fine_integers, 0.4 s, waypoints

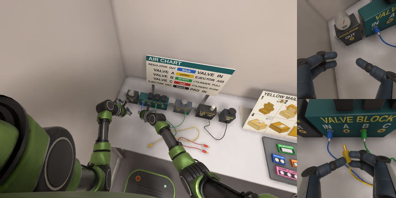R 547 133 61, 57 7 -82, 11 -99 -1, 5, tips 0 -9 126, 12 13 132, -12 13 130. L 536 298 115, 70 12 -70, -31 -84 -45, 40, tips 0 29 130, 12 -28 130, -12 -28 131. Base. Camera 101 18 964, 52 13 -84, 24 -97 0
54682,13306,6052,-29491,-1540,-9266,504,0,-904,12623,1152,1287,13175,-1151,1333,13003,53572,29813,11494,-25551,6662,-10032,4045,0,2930,12958,1152,-2805,13044,-1151,-2844,13065,0,0,0

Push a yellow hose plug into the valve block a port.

57984,13826,4002,-29558,1836,-10588,0,0,793,11334,1152,-624,11879,-1152,-255,12004,53585,29852,11472,-25552,6666,-10033,4015,0,2971,12932,1152,-2813,13077,-1151,-2819,13058,1,1,0
